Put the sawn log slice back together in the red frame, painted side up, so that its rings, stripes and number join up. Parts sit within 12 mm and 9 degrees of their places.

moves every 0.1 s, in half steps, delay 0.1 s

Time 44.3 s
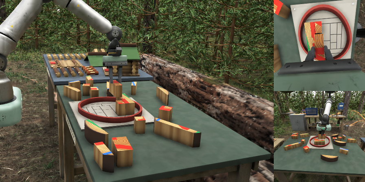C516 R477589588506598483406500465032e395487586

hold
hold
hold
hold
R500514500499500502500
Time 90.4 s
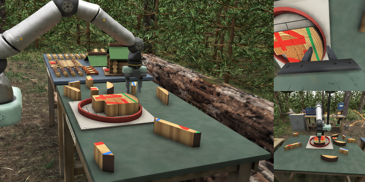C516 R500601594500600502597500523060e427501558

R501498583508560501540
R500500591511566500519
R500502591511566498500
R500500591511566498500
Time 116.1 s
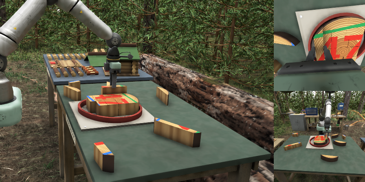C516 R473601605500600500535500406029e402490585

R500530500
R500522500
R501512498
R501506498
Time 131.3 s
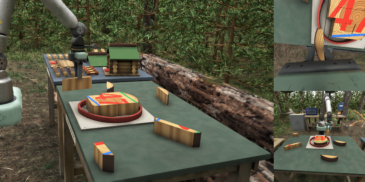C516 R431587597500600500562500422032e371469565

R520498454500432500500
R518500453500434500500
R519500452500434500500
R518500453500434500500
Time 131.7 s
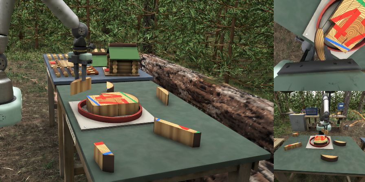C516 R435587587500600500593500463032e373468560

R520500454500434500500
R518500453500434500500
R518506453500436500500
R517510457500440500500
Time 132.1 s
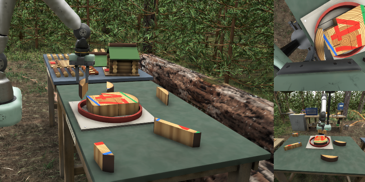C516 R439588577500600500599500511032e376468557

R513510469500456500500
R509508480500472500500
R503504491498486499500
hold
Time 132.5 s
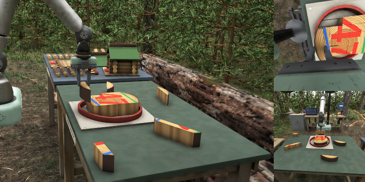C516 R442590571500600499594501535032e378468556

R500500500501498498500
hold
hold
hold
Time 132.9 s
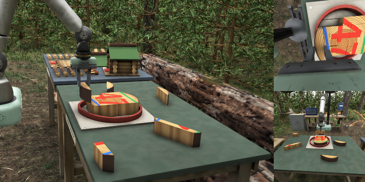C516 R442590571500600500593500536032e378468556

R503500503
R505504504
R504514501
R502524501
R502540501
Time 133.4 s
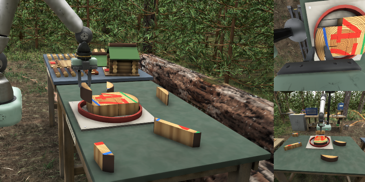C516 R442592572500600500594500535032e381469558

R504550501e534518531
R502548501
R502540501
R500530500
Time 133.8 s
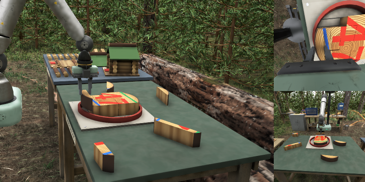C516 R443602572500600500594500535032e388473563

R500520500
R500512500
R500506500
hold
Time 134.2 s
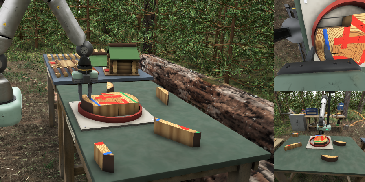C516 R443606572500600500594500535032e390474564

hold
hold
R500500500500500500510
hold
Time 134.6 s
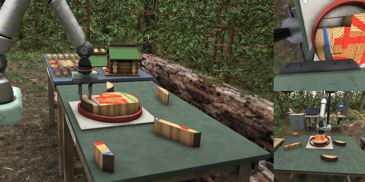C516 R443606572500600500594500535042e390474564

hold
hold
R500498500
R500484500
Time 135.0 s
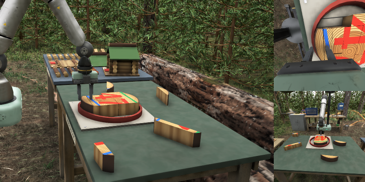C516 R443606572500600500594500535042e390474564

R502470494
R507472473500498500500
R514486448500498500504
R523496421500498500500
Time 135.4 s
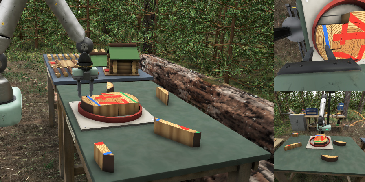C516 R445601566501600500593500536042e388472560

R528498402
R531500394500498500500
R531500394500496500500e531508471
R532500395
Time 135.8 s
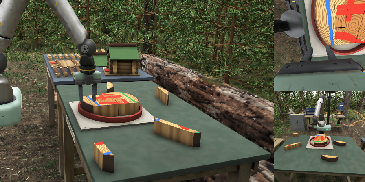C516 R451601544500600500592500538046e393473552

R530500396500498500500
R531500394500498500500
R531500394500498500500
R531500394498498499500
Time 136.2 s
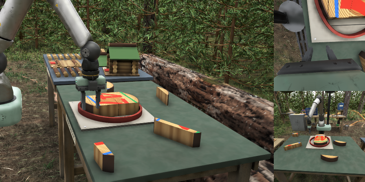C516 R458601521500600501592500540046e401476543

R531500394498496499500e536522464
R532500397
R532500395500498500500
R531500394500498500500
